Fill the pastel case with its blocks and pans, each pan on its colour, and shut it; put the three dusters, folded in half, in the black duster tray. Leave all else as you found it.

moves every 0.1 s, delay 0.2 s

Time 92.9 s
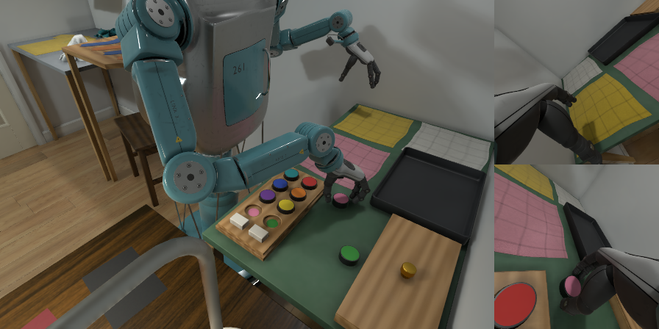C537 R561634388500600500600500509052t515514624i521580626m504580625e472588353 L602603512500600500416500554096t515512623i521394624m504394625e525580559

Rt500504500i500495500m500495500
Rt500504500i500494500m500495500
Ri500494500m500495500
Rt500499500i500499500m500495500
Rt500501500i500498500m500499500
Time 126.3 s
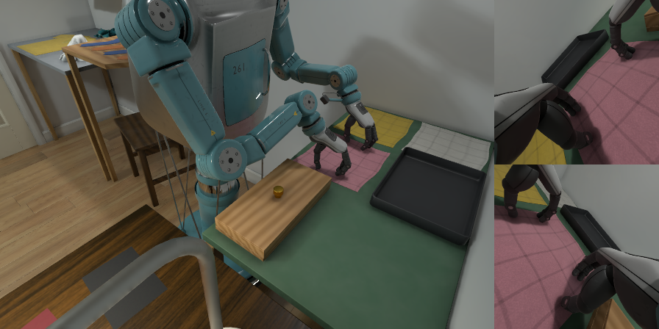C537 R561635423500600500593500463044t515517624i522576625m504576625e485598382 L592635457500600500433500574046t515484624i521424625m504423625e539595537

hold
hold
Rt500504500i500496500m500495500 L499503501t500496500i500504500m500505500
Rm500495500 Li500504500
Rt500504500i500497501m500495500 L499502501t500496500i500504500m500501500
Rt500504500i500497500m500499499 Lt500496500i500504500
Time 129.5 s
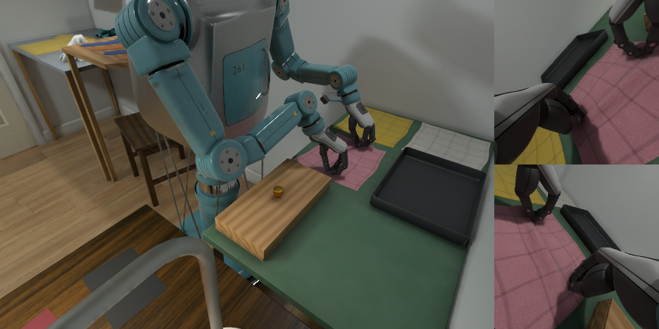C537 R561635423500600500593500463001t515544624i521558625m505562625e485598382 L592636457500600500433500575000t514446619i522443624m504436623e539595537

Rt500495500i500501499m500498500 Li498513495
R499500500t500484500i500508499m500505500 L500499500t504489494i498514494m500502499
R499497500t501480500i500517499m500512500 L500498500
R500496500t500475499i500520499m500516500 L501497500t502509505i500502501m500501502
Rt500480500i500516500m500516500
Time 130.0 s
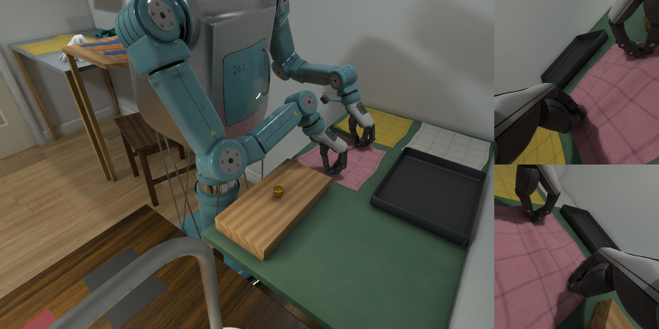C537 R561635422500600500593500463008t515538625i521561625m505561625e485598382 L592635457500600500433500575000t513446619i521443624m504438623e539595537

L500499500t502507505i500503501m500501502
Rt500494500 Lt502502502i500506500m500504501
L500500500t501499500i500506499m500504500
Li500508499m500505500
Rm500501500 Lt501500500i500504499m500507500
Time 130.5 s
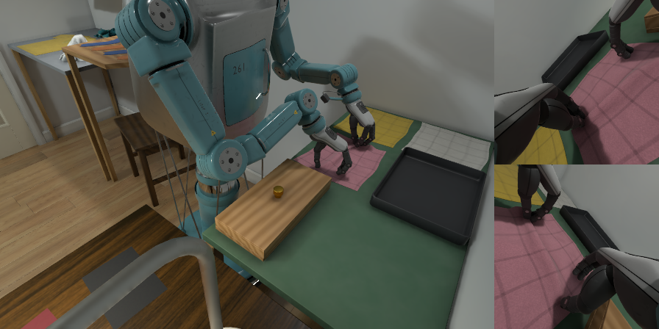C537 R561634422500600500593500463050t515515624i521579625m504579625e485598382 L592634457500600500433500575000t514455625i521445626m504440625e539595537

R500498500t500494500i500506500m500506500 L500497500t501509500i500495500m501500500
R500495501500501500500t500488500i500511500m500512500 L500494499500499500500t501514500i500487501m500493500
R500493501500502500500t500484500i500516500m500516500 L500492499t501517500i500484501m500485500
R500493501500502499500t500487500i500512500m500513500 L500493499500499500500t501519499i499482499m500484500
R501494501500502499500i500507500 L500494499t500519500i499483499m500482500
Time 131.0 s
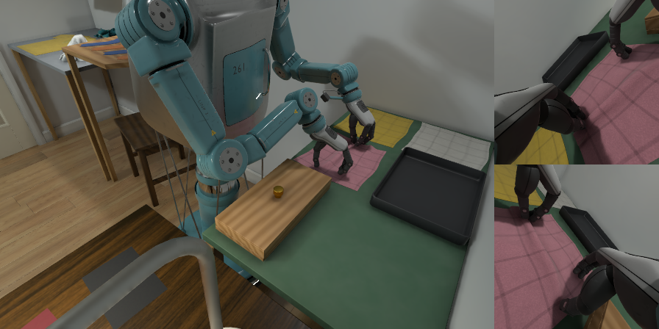C537 R561633423500600500592500462066t515507624i521587625m504587625e486598382 L592633457500600500433500574010t515464625i522440627m504440625e539595536

R501496501500502500500 L500496499499499499500t500520500i499482499m500482500
R500498501500502500500 L500498499t500520500i500482500m500481500
L500500499500499500500t500519500i500482500m500482500
R500500501499502500500
L500501499500499500500
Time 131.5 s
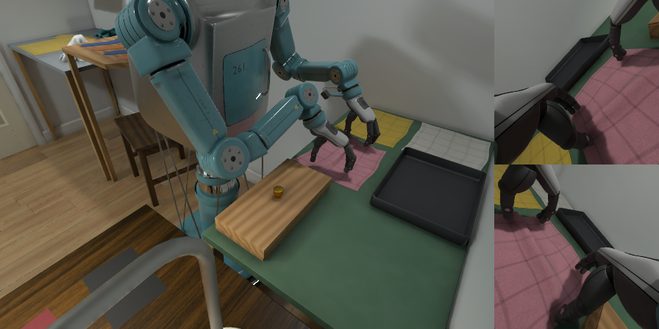C537 R561631423500600500591500459086t515496624i521597625m504597625e486598383 L592631456501600499432501573067t515494625i521412626m504412626e539595536

R501500501500502500500 Li500498499
L500500499500499500500m500499500
R500501501500502499500 L500500499500499500500
R500501501 L500500499
R500500501500502500500 L500500499500499499500
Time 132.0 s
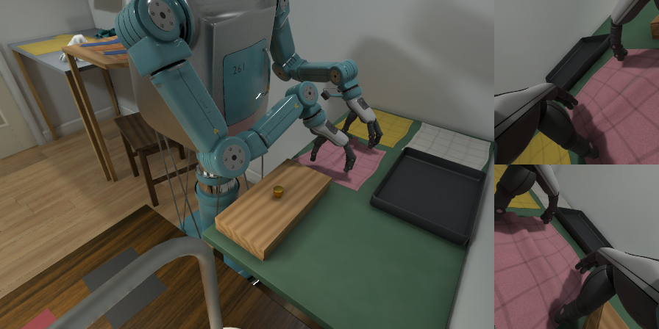C537 R562631423501600500590499456086t515496624i521597625m504597625e487598385 L592631456501600499430501572086t515504625i521403625m504403626e539596535

R501500501500502500500
L500500499499499500500
hold
hold
L500501500
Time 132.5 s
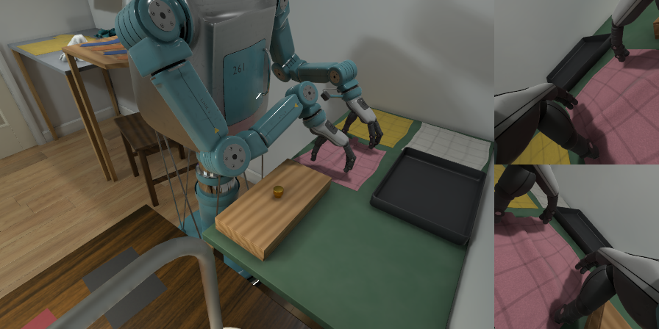C537 R562631424501600500588499453086t515496624i521597625m504597625e487598386 L592631455501600498429502571086t515504625i521403625m504403626e538596535

R500502500 L500502500
R500503500 L500503500
R500504500 L500504500
R500505500 L499505500
R500505500 L499504500
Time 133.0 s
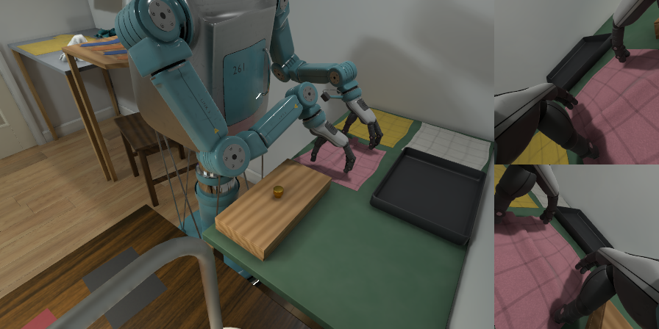C537 R562632424501600500588499453086t515496624i521597625m504597625e487598386 L592632455501600498429502571086t515504625i521403625m504403626e538596535

R500504500 L500504500
hold
R500502500 L500502500
hold
hold
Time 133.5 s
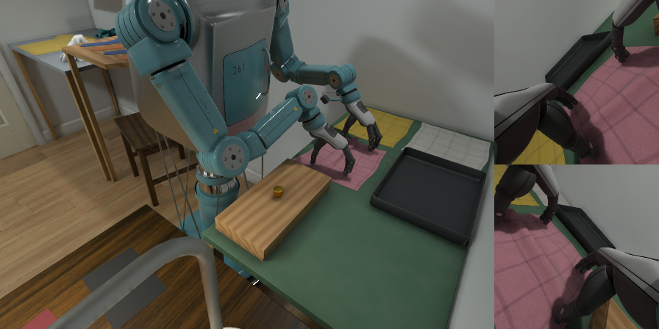C537 R562634424501600500588499453086t515496624i521597625m504597625e486598386 L592634455501600498429502571086t515504625i521403625m504403626e537597535

hold
R500501500 L500501500
R500503500 L500504500
R500505500 L500506500
R500506500 L500506500
R500505500 L500505500
R500504499
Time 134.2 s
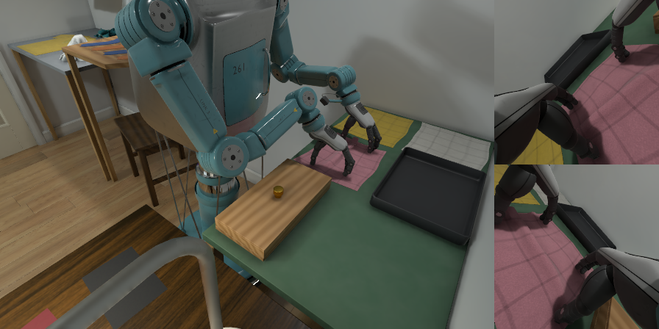C537 R562635424501600500588499453086t515496624i521597625m504597625e486599386 L592635455501600498429502571086t515504625i521403625m504403626e537597534

L500504501t501500500
R500503500t501500500 L500503501
R499502500
L500502501t501499499
hold
Rt501500500
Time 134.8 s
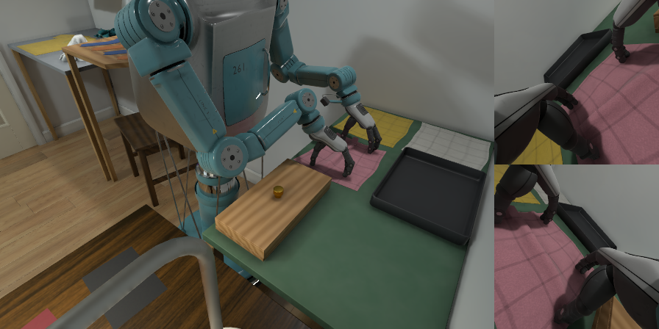C537 R562636424501600500588499453086t515496624i521597625m504597625e485599386 L592635455501600499429502571087t515504624i521403625m504403626e537597534

Rm499500500
hold
Lt500499501m499500500
Rt501505500i500496500m500495500 Lt500492501i500506500m499504500
Rt500511500i500490500m500490500 L500502500t500486501i500511500m500510500
Rt500513500i500488500m500488500 Li500513500m500512500
Rt500514500i500488500m500488500 Lt500499500i500513500m500512500
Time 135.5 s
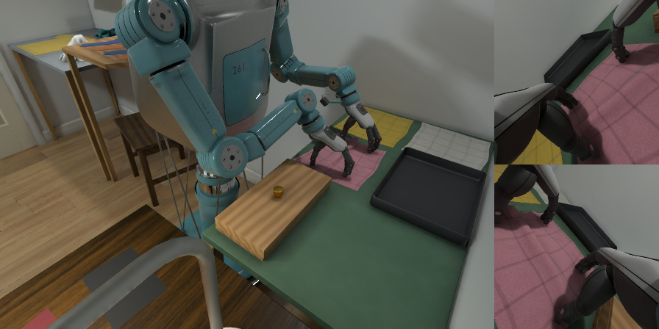C537 R562636424501600500589499454084t515497624i521595625m504596625e485599386 L592635455501600498429502571083t515503624i521406625m504404625e537597535

Rt500501500i500488500m500488500 Lt500502500i500513500m500512500
Ri500488500m500488500 L500502500i500512500m500512500
Ri500488500m500488500 Li500512500m500512500
Ri500487500m500488500 Li500512500m500512500
R499502500i500488500m500488500 Li500505500m500513500
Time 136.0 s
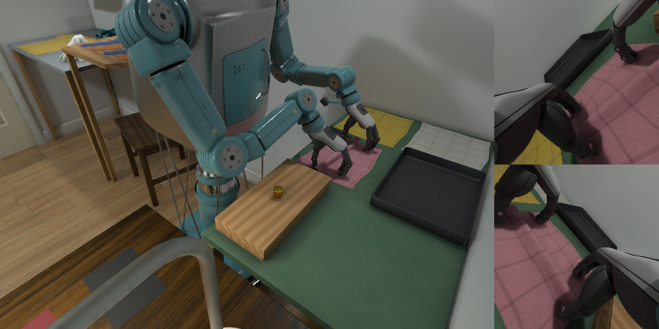C537 R562635424502600500588498453061t515503624i521577626m504580625e486599386 L592635455501600498429502571063t515501624i521426625m504420626e537597534

Rt500506501i499496499m500500499 L499503501i500505500m500511499
Rt501519500i499490497m500498499 Lt501489501i500504499m500502499
Rt502529497i499484495m500496498 L499503501501500501500t501477500i500511497m500504498
R500503499t502532496i499483495m500492498 Lt502467498i499515495m500506497
Rt502528495i500487496m500491498 Lt502470497
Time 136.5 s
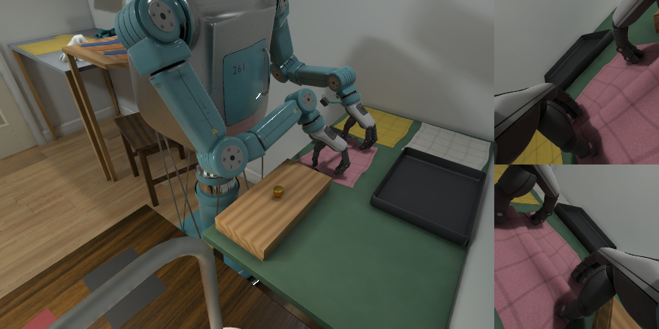C537 R562635424501600500589499453046t514507625i521566624m504570624e485599386 L592635455501600498429502571050t515499624i521437625m504431625e537597534

R501500500500500500500t499497501i501507503m500500502 L501501500500500500500t502472495i499511496m500508498
Rt499494503m500501503 Lt502478495i500511498m500510499
Rt499495503m500502502 Lt501486496i500510498m500510499
Rt500498501i500503501 Lt501489497i499510498m500509499
Rt501510498i499492499m500496499 Lt501486496i499512497m501508499
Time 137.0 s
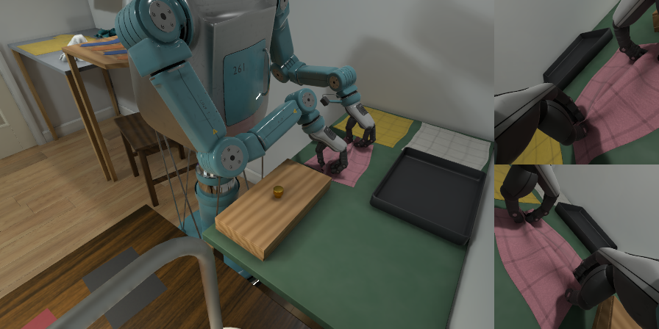C537 R562635424501600500588499453020t515528624i521562624m504564625e486599386 L592635455500600499429501571005t516468622i521453621m504443622e537597534

Rt502519494i499486496m500492497 Lt501487496i499512497m501506500
Rt501517495m500493498 L500501500t501491498i502509498m500505501
Rt499493502i500508502m500504501 Lt501493498i501506498
Rt499488504i501512503 Lt500494499i499503499m500503501
Rt499487504i501512503m500506502 Lt500495500i499501500
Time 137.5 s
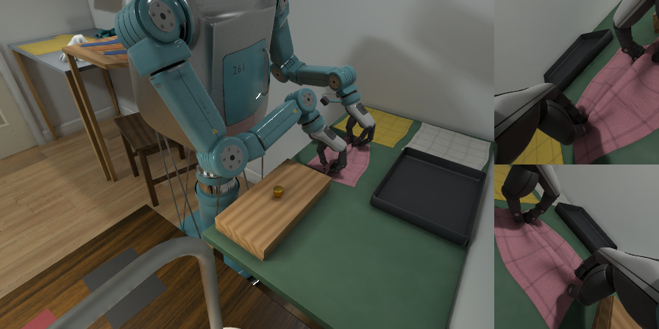C537 R562636424501600500589499453001t516540621i521554623m504557623e485599386 L592635455501600499429501571001t516470623i522457623m504451623e537597534

Rt499494502i500505501 Lt500497500i500501500
Rt499495501i500501500 Lt500498500i501500500m500502500
Ri500499500 Lt500499500
Rt500495500 Lt500499500i500499500
Lt500499500m500501500
Rt500502501i500495500m500496500 Lt500497499i499500500m500502500
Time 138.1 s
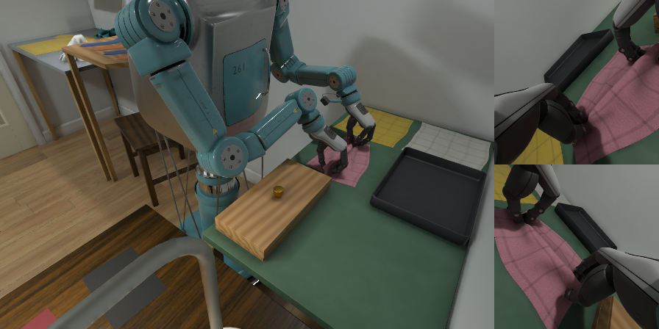C537 R562635424501600500588499453019t515530624i521565626m504564625e486599386 L592635455501600499429501571002t515471624i521456623m504452625e537597534

Rt500504500i500493499m500495500 Lt501488497i499504498m500504498
Ri500493499m500495500 Lt502479493i498510495m500507496
Rt500506500i500494500m500495500 Lt503475491i498514493m501509495
Rt500506500i500496500m500495500
Ri500495500m500494500
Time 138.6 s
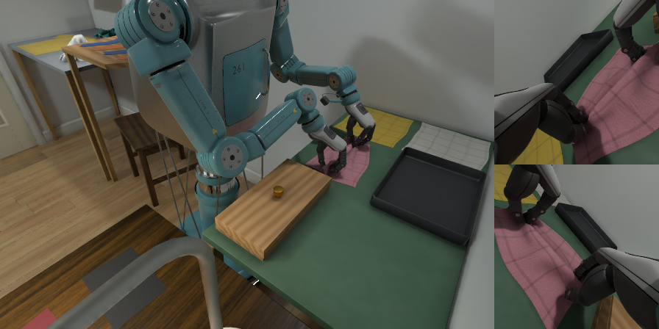C537 R561635425501600500589499454012t515531625i521558625m504559626e486599387 L592635455501600499429501571000t516469624i522456623m504453624e537597534

Rt500502499i500494500m500494500
Ri500495500m500494500
Ri500494499m500494500
Rt500505499i500497499m500499499
Rt501515496i499492497m500497498
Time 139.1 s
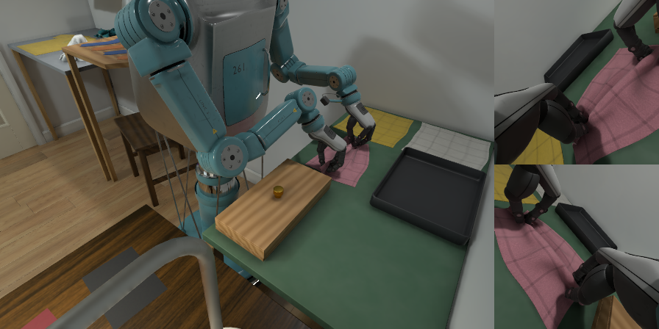C537 R561635425501600500589499454004t515532625i521550626m504550626e486599387 L592635455501600499429501571000t516469624i521456623m507453625e537597534

Rt503525492i498487494m501495496
Rt503530488i498485492m501492495
Ri498485492m501493496
hold
Ri498483492
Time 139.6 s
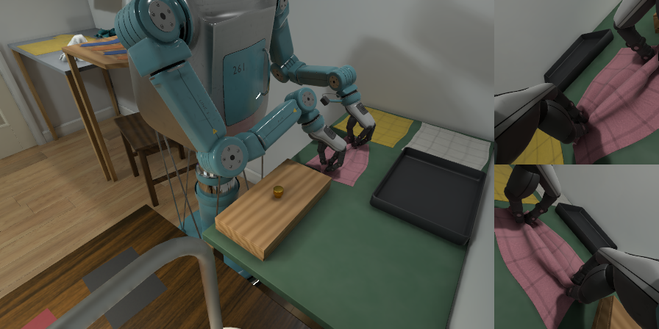C537 R562635425501600500589499454000t514537624i521548625m505548624e486599387 L592635455501600499429501571000t516469624i521456623m507453625e537597534

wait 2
Rm500492497
hold
R500499499m500492496 L499500500
R500496499t504528488 L499498500
R500492499 L500494501
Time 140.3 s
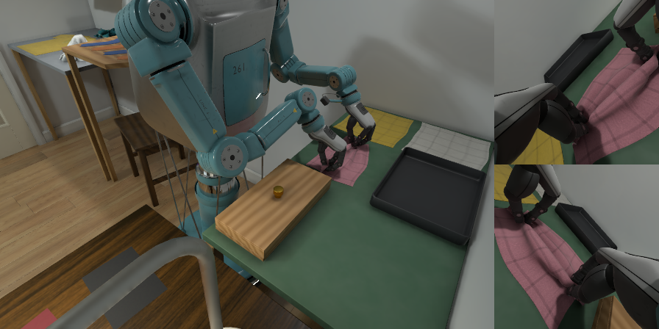C537 R562635424501600500589499453000t515536624i521547625m505548625e486599386 L592635455501600499429501571000t516469624i521456623m507453625e537597534

R500490500 L500492501
R500490500 L500491500
R501490500 L500490499t502476491
R501490500 L501490500
R500491500 L501491500
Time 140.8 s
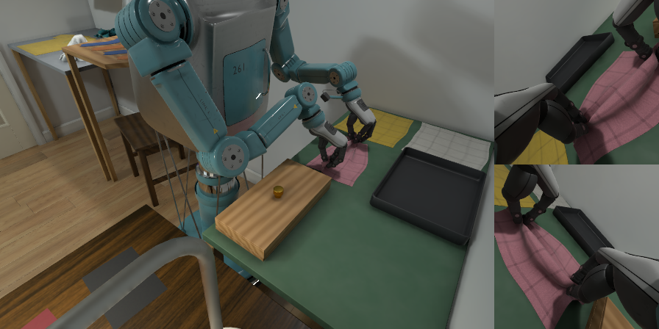C537 R562630424501600500589499454000t515537624i521547625m506548625e487598386 L592631455501600499429501571000t515469624i521456623m507453625e539596535

R500492500 L500493500
R500494500 L500495500
L500497500
hold
hold
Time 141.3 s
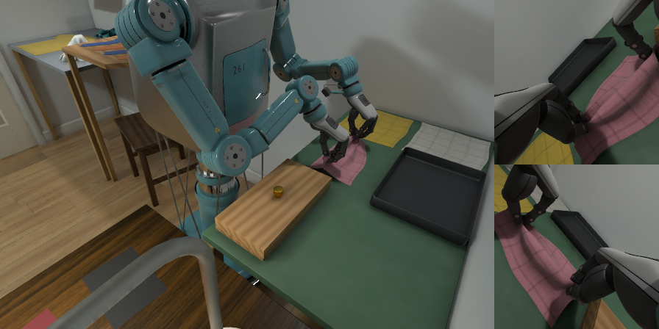C537 R562627424501600500588499453000t515537624i521548625m506548625e488598387 L592627455501600499429501571000t515469624i521457623m507453625e540596535

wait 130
R500497500 L500497500
R500494499 L501494499
R501488498 L501488499
R502483498 L502482498
R503476497500500501500e514491495 L502476497
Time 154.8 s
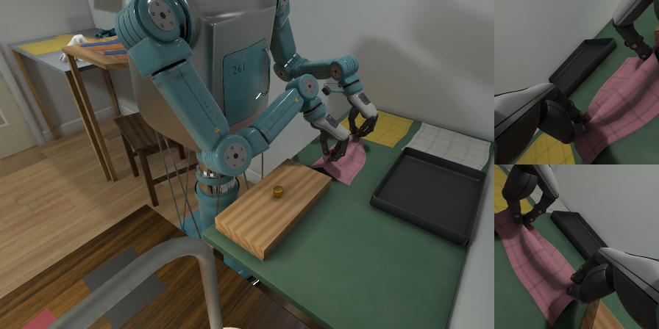C537 R562625424501600500589499454000t515537624i521548625m506548625e488597386 L592626455501600499429501571000t515469624i521457623m507453625e541596534

R504471496e521484488 L503471496
R504467495e525479484 L503468496501500501500
R505467494e523479486 L504467495
R508471490499501500500e521478485 L508471492499500499500
R513477487498501498500e517479485 L512476488498500498500
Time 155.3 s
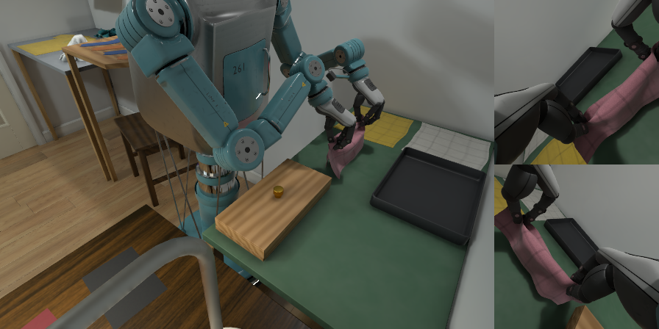C537 R563611422501600500589499454000t515537624i521548625m506548625e498589381 L593611453500600500429500571000t515469624i521457623m507453625e550594530

R518484482497500497500e511484486 L517483484498500497500
R522489479497500496500 L521488480497500496500
R524491477496500495500 L523491478496500495500
R524491477496500495500 L523492478495500494500
R525492477496500494500 L523493479495500494500
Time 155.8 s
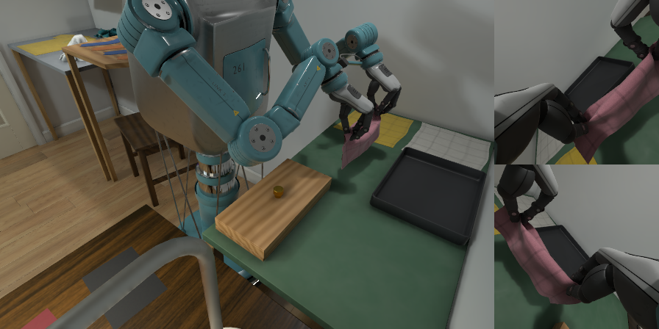C537 R572601413505600495588493453000t515537624i521548625m506548625e504581374 L602601445505600496429507570000t515469624i521457623m507453625e559592520

R525494477495500494500 L524494479495500494500
R525497477495501494500 L525497478495500494500
R525499478495501493500e502492492 L525499478494499493500
R526502478495502492500e502493493 L525501479494499493500
R526503478495502492500 L526503479494499493500
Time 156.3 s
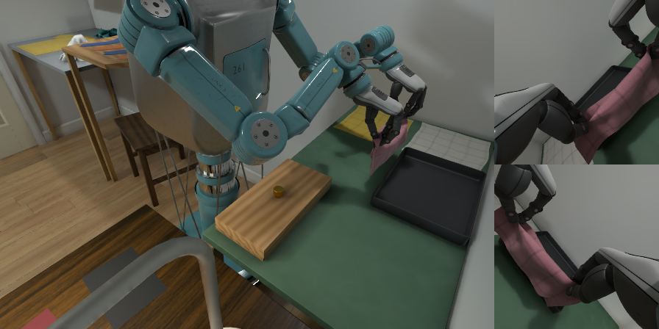C537 R586598400515598487586480453000t515537624i521548625m506548625e506577370 L615598433516598487431520569000t515469624i521457623m507454625e562592511

R526503478495502492500 L527504479493499492500
R526503479494502492500 L526503478493499492500
R525503480495501492500 L525503479494499493500
R524503481495501492500 L523503481494499493500
R520503484496501493500 L519503484495499494500
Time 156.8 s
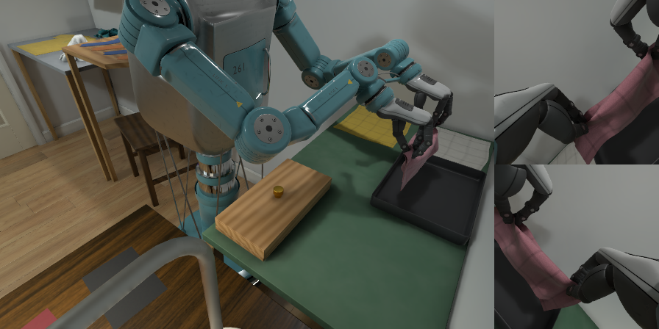C537 R600599388527593476581464453000t515537624i521547625m506548625e507574369 L629599421528593476433537565000t515469624i521457623m507454625e564592502

R515502488497501495500 L515502488496499496500
R510501492498501497500e503496500 L511501492497500497500
R506500495499501498500 L507501495498500498500
R503500498
R501501500500500499500
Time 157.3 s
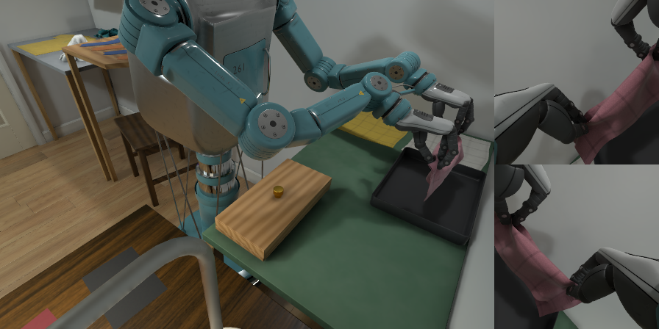C537 R609600381535589470576455454000t515537624i521547625m506548625e509573370 L638600413535589470436546561000t515469624i521457623m507454625e564591498

hold
hold
hold
hold
hold
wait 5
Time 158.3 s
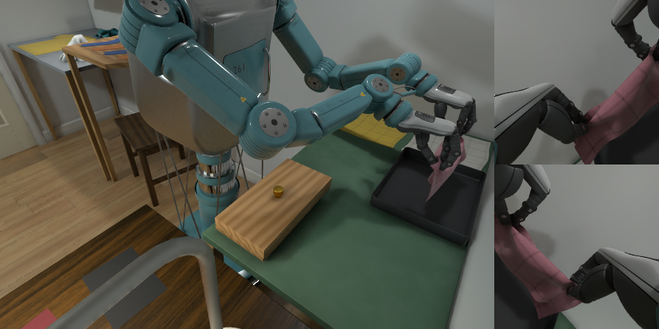C537 R610600380536588470576454454000t515537624i521547625m506548624e509573370 L638600413536588470436547561000t515469624i521457623m507454625e564591497

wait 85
R502500498 L502501498
R504501496 L505501496500500499500
R508502493499500499500 L509502493499499499500
R511503490499501498500 L511504491499499499500
R514504488 L513505489499499499500
R514504488500501498500 L515505488
R514506489500501498500e508491503 L514506488499500499500
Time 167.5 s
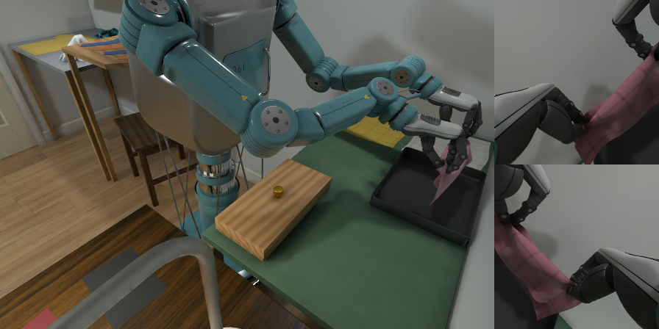C537 R613601377537588469575452454000t515537624i521548625m506548624e511571372 L643601410537588469436548560000t515469624i521457623m507454625e566590493

R513508489499501498500e509487502 L513508489498500499500
R511511491e508488503 L511511491
R508513493e507491505 L508514493
R505516495e505494505 L505516496
R502516498e503497505 L502517499
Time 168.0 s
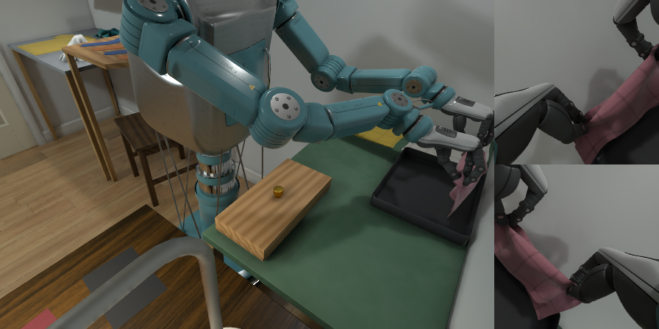C537 R620606371538586467573450453000t515537624i521548625m506548624e515566374 L649606404538587468436550559000t515469624i521457623m507454625e568586487

R498517502e500503504 L498517502
R494517505e497507502 L494517505
R492517506 L492517506
R492516506 L492516507
R490516507 L491516508
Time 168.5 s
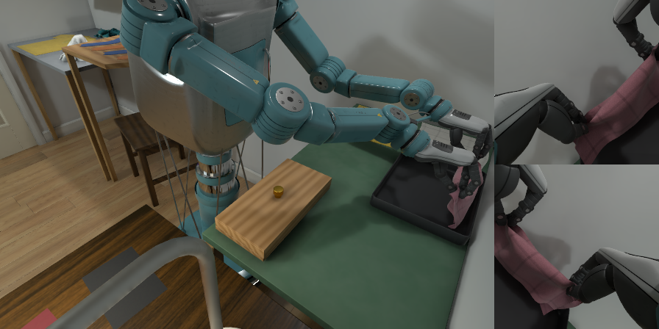C537 R620614372539586468573450453000t515537624i521548625m506548624e515568376 L649615404538587468436550558000t515469624i521457623m507454625e565589488

R489514509 L490514509
R488512510 L488511510
R487509511 L487509511
R486509512 L486509512
R486509511 L486509512
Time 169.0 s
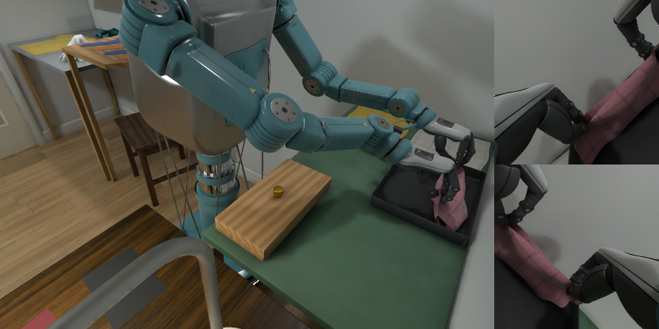C537 R614622376539586467573450453000t515537624i521548625m506548624e512573375 L643622409538587467436550558000t515469624i521457623m507454625e560594493

R486508511 L486509511
R486507512 L486508511
R486507512 L486507512
R485507511 L486507512
R486507511 L486507511
